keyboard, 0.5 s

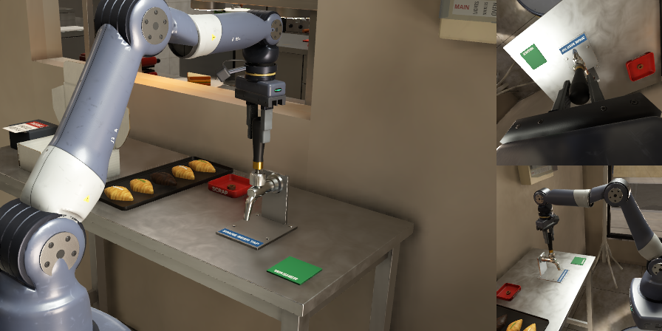R 32 347 1212, 1 100 0, -63 0 78, 31. Base. Camera 576, 1 33 95, 100 -3 0

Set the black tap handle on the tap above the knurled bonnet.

> r1 w1 e56 x31
